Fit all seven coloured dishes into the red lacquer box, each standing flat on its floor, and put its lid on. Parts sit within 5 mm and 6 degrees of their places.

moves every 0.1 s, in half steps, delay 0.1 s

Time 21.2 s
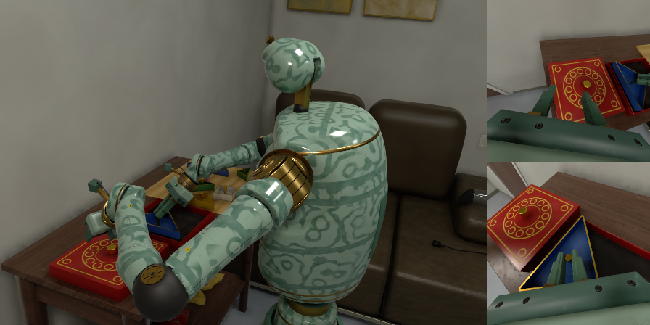C522 R437674553437571468455500589013e526634619 L415649486451571551572500569050e472616392

R502524499
R502520499
R502512499
R502506499
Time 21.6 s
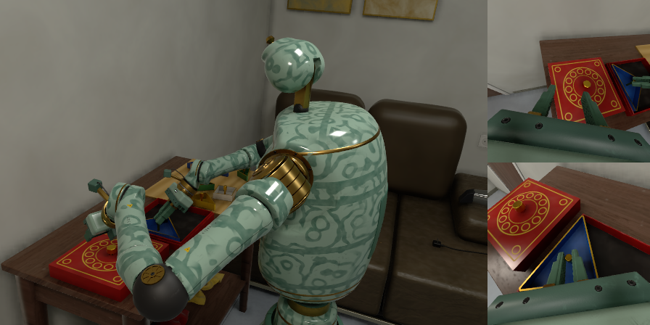C522 R437678553437571468455500589013e526635618 L415649486451571551572500569050e472616392

hold
hold
R500500500500500500527
hold
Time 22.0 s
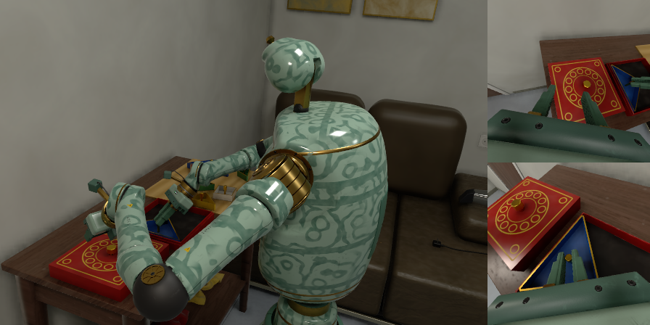C522 R437679553437571468455500589013e526636618 L415649486451571551572500569050e472616392

hold
hold
R500494500
R500472500
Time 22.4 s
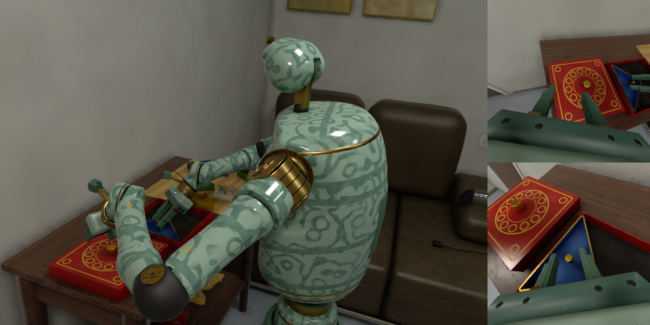C522 R437679553437571468455500589040e526636618 L415649486451571551572500569050e472616392

R502450509500504500500
R512444547500516500500
R522450590500528500500
R530470620500538500500
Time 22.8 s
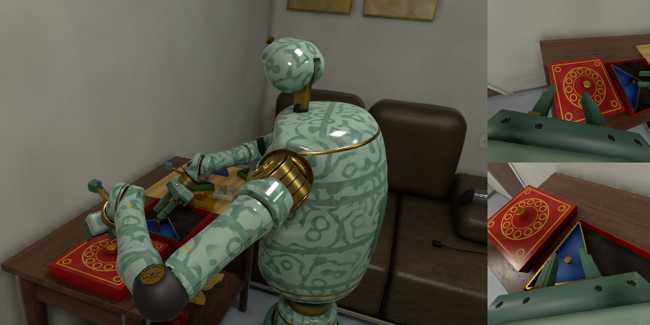C522 R438671557435571471460500592040e527632622 L415649486451571551572500569050e472616392

R533490633500542500500e576474539
R534498640500544500500
R535500642501544502500
R537500640503546500500
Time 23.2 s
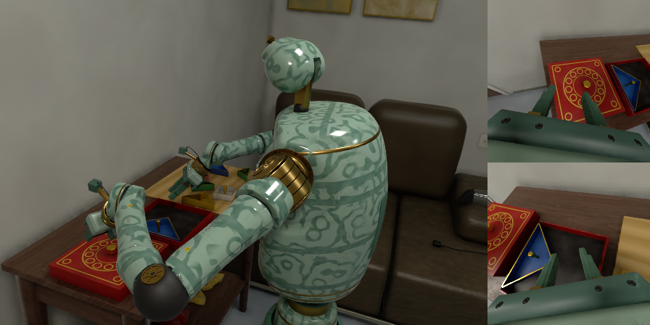C522 R445667588429571494493501600040e547623632 L415649486451571551572500569050e472616392

R535500639502546499500
R535500639500546500500
R538500639501544502500
R540498638502544499500
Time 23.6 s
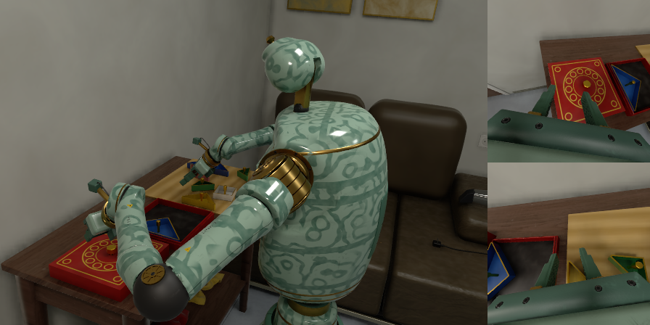C522 R452667615431571515523501597040e555616636 L415649486451571551573500569050e472616392

R540498638502544499500
R540500638502546499500
R540502638503546500500
R541502637501544502500
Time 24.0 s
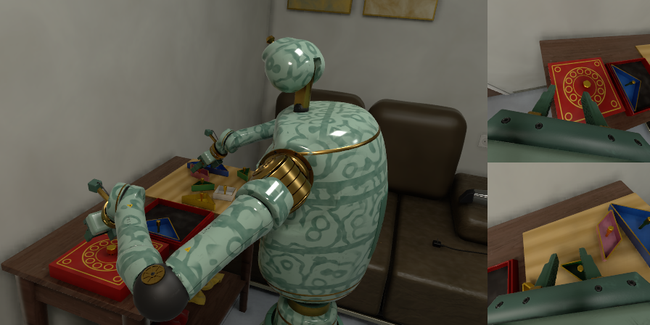C522 R460668645440571537553500585040e562609638 L415649486451571551572500569050e472616392

R543504635500544500500
R542506631500544500500
R539508621502542499500
R529508590502530499500
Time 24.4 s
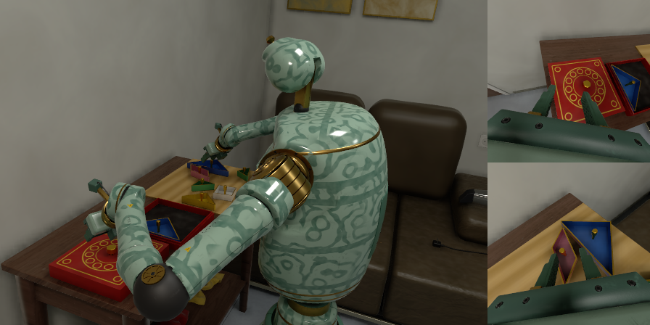C522 R469669675455571555578501563040e563608638 L415649486451571551572500569050e472616392

R519508555500518500500
R510506528500510500500
R505502516502506499500
hold
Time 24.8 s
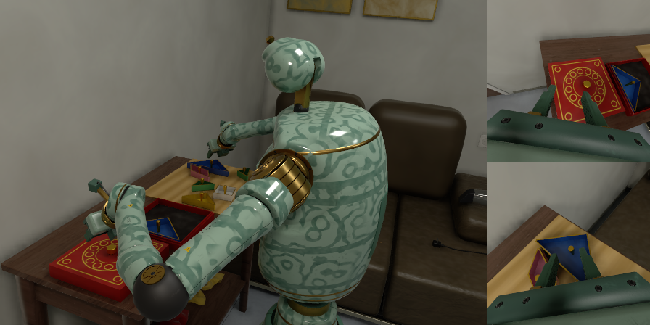C522 R473671689465571561587500549040e560610638 L415649486451571551572500569050e472616392

R500500503500502500500
hold
hold
hold
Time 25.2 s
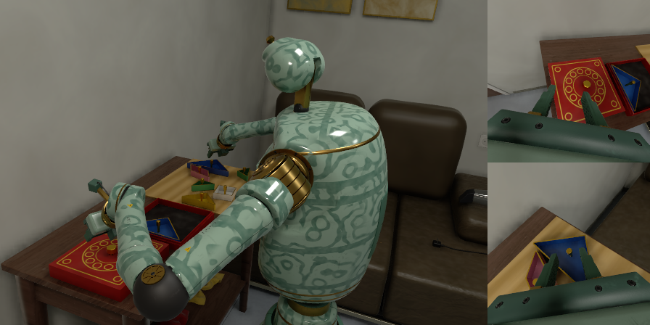C522 R473671690466571562588500548040e559611637 L415649486451571551572500569050e472616392

R495506509
R491512520
R489520524503500500500
R489526522
R493528513
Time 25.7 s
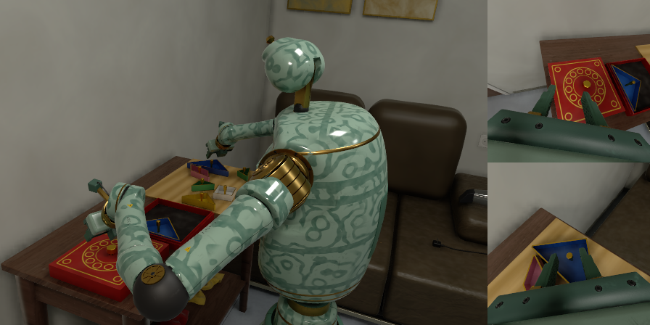C522 R471674694466570563588500548040e555615636 L415649486451571551572500569050e472616392

R496524508
R500518503
R501510502
R500504500
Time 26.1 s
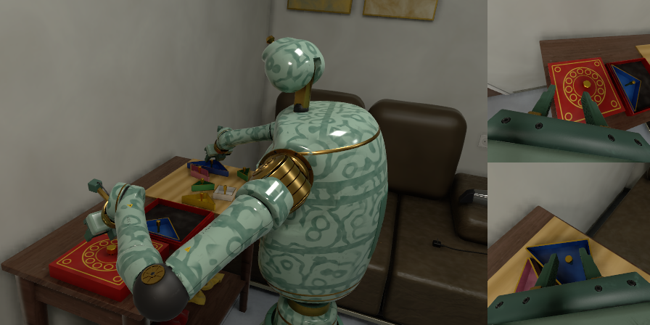C522 R470679696466570563588500548040e553617635 L415649486451571551572500569050e472616392

hold
hold
R502498499500500500460
hold
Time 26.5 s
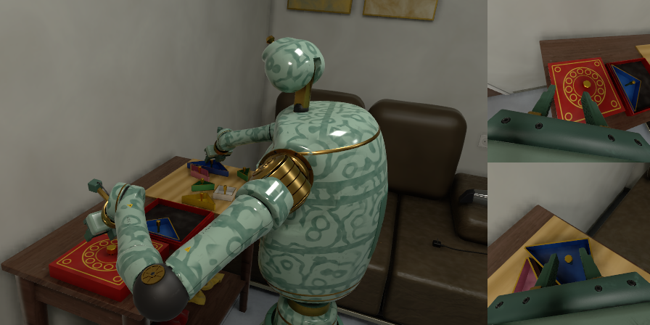C522 R470680696466570563588500548036e553618635 L415649486451571551572500569050e472616392

hold
hold
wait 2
R500474500
R499446493497496500500
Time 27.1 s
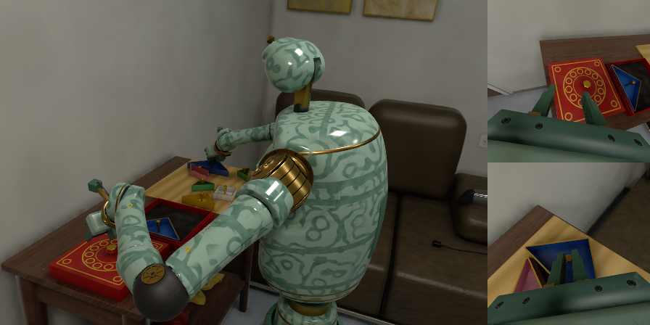C522 R470679696466570563588500548013e553618635 L415649486451571551572500569050e472616392

R494422464497486500500
R490418428500474500500
R485442393500464500500
R482470370500456500500
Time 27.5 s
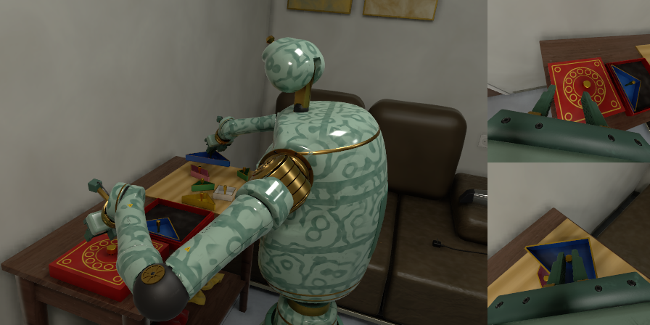C522 R469663682456571555578500562013e562606638 L415649486451571551572500569050e472616392

R481490359500450500500
R482496355498450501500
R484498353498450501500
R485498355499450498500
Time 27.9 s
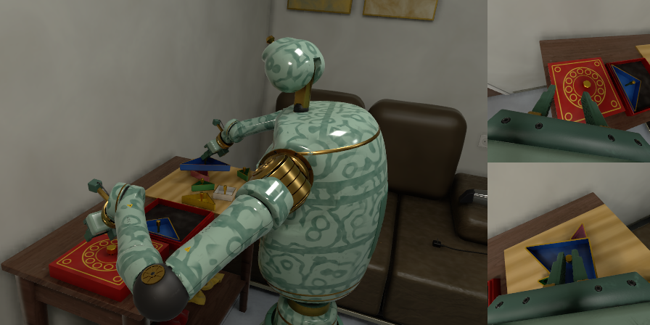C522 R465662655441571539555500583013e567602639 L415649486451571551572500569050e472616392

R484500353499450498500
R484500353498450501500
R485500352498450501500
R488500352498448501500
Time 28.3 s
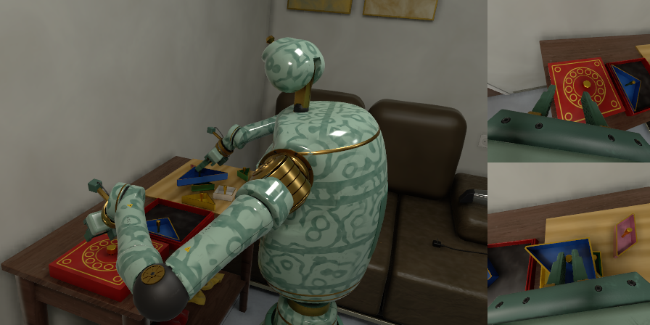C522 R462662625431571516522500598013e567603639 L415649486451571551572500569050e472616392

R488500352498450501500
R488500352498450501500
R488500352499450498500
R491502355499450498500
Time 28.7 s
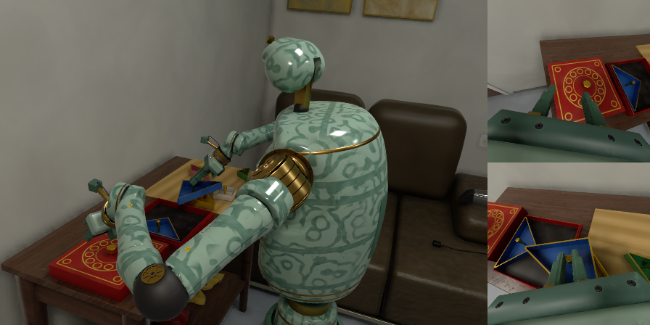C522 R460662593430571490485500599013e561611637 L415649486451571551572500569050e472616392

R492512360498452501500
R493522374498458501500
R498530419500472500500
R501534466
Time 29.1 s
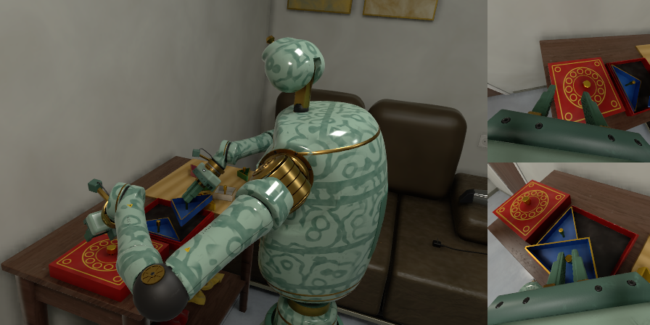C522 R458665565437571467454500589013e548623632 L415649486451571551572500569050e472616392

R502526490497496500500
R503516497
R502508499500500500500
hold
